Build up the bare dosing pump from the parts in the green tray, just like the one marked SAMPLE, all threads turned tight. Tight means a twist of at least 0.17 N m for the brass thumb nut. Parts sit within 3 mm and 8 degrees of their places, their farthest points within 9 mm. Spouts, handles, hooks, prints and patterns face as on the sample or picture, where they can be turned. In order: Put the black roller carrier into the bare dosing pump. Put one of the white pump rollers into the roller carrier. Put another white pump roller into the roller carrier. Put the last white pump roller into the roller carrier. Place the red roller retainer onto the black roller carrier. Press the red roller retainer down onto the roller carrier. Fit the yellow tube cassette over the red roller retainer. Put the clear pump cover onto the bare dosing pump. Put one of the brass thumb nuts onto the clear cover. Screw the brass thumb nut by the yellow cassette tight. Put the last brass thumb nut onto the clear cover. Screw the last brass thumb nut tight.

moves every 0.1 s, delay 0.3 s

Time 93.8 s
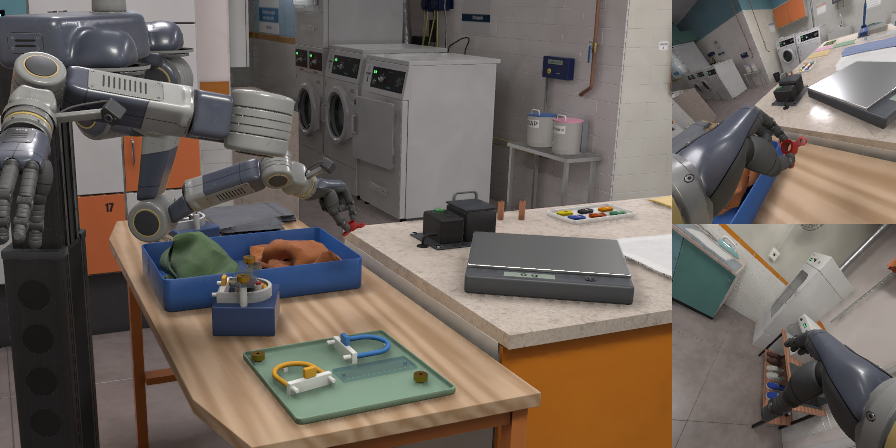C515 R410573495500594466513466407096t515488623i521606624m504606625r487607622l472604602e473549558 L511627724549587510461532414010t514469625i515434625m507455563r490457557l478458551e404622706

L495500566503487500500
L489500565502487501500
L483500564502487501500
L477499562502488501500
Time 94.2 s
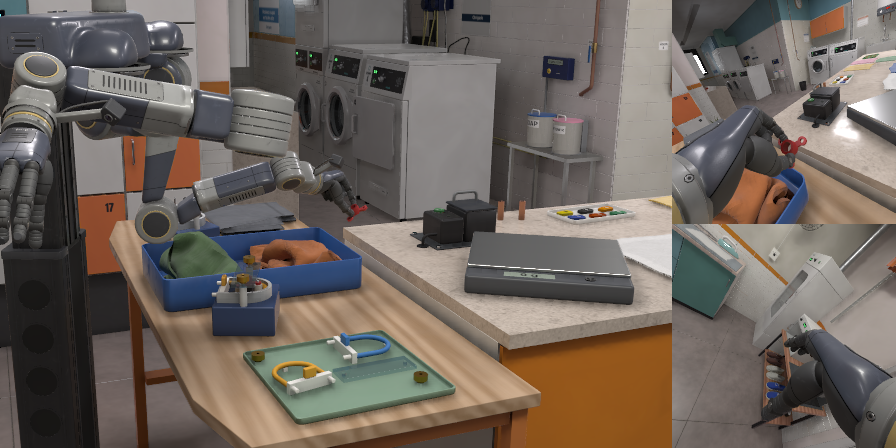C515 R410573495500594466513466407096t515488623i521606624m504606625r487607622l472604602e474549558 L512626753552581526482540410010t514469625i515434625m507455563r490457557l478458551e406623704

L471499560502488501500
L466500557502488502500
L461501553502488502500
L456501550502487502500
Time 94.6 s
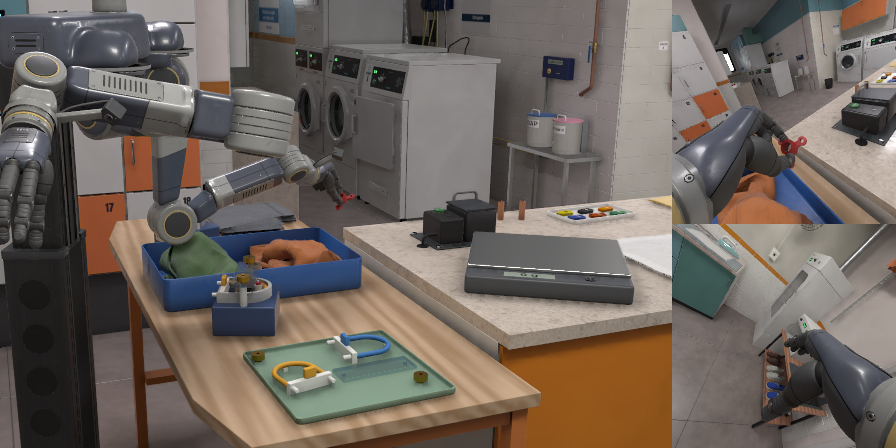C515 R410573495500594466513466407096t515488623i521606624m504606625r487607622l472604602e473549558 L504626781545581537498542409010t514469625i515434625m507455563r490457557l478458551e414623703

L452501546501487502500
L449501542499488503500
L446501539494488506500
L444501537489488508500
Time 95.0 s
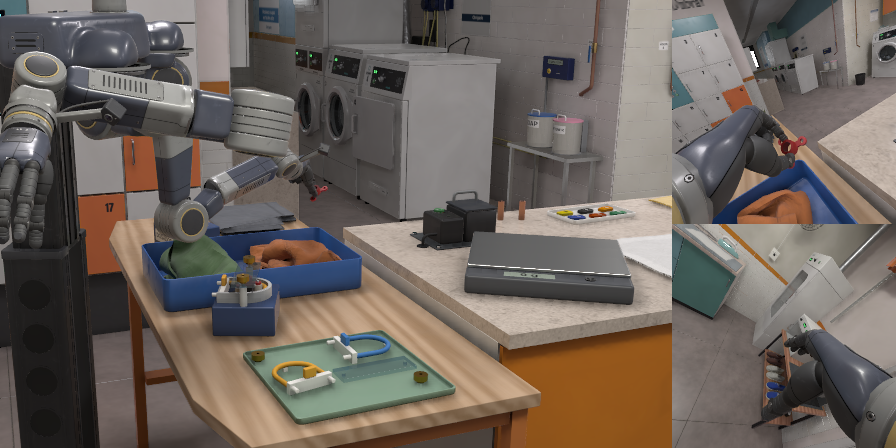C515 R410573495500594466513466407096t515488623i521606624m504606625r487607622l472604602e473549558 L487627805535581547514545412010t514469625i515434625m507455563r490457557l478458551e419623704

L443502535486488508500
L441503533484488508500
L440504530482488507500
L438505527482488506500
